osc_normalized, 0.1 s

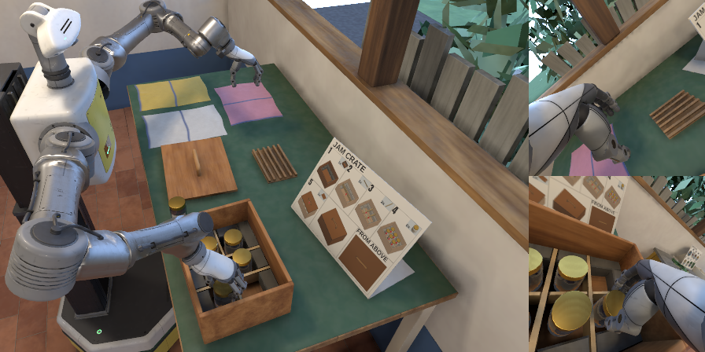R 426 -442 103, 0 0 -100, 92 -40 0, 49, tips 13 17 134, 25 81 136, 6 84 135, -11 77 131. L 598 289 294, 0 0 -100, -100 -10 0, 69, tips 12 -8 134, 25 -94 136, 6 -94 135, -11 -94 131. Base. Camera 405 -1022 1046, 15 72 -68, 98 -19 2

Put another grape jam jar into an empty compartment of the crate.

[0.000, -0.001, -0.013, 0.000, 0.000, 0.000, 0.33, 0.000, 0.000, 0.000, 0.000, 0.000, 0.000, 0.000, 0.000, 0.000, 0.000, 0.000, 0.000, 0.000, 0.000, 0.000, 0.000, 0.000, 0.000, -0.34, 0.000, 0.000, 0.000, 0.000, 0.000, 0.000, 0.000, 0.000, 0.000, 0.000, 0.000, 0.000, 0.000, 0.000, 0.000]
